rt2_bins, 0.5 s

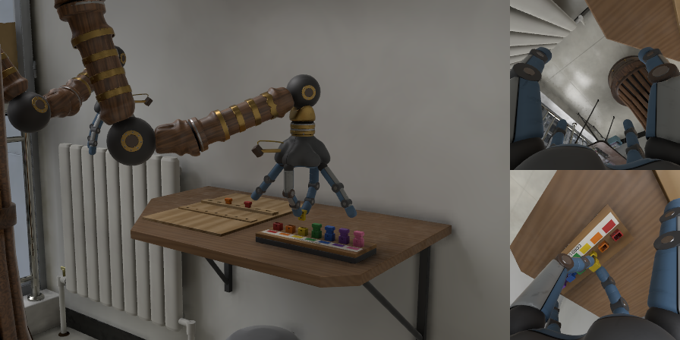R 393 -668 90, 0 0 -100, 99 -15 0, 12, tips 0 -16 179, 141 0 162, 0 16 179, -137 0 165. L 591 84 175, 0 0 -100, 0 -100 0, 195, tips 0 110 179, 110 0 179, 0 -110 179, -110 0 179. Camera -939 -1260 432, 87 47 -17, 48 -88 0

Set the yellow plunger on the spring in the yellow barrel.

0 127 126 122 128 128 128 255 128 128 128 128 128 128 128 128 128 128 128 128 128 128 128 128 128 128 0 128 128 128 128 128 128 128 128 128 128 128 128
